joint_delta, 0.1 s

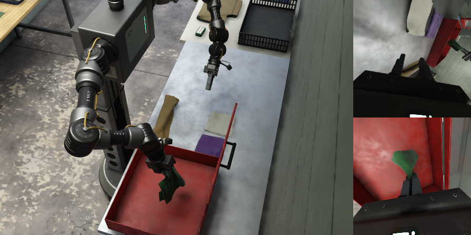R joints 98 72 -123 120 -51 -24 -140, 446 -446 196, 33 0 -95, 95 1 33, 4. L joints 70 51 -116 105 -15 10 -43, 423 176 118, 3 -75 -66, 2 -66 75, 37. Torso joints 938. Base. Camera 798 -1168 1545, -25 59 -77, 93 36 -3

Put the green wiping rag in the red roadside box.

R465501496482550486457501 L500500500500500501499500 B500500500
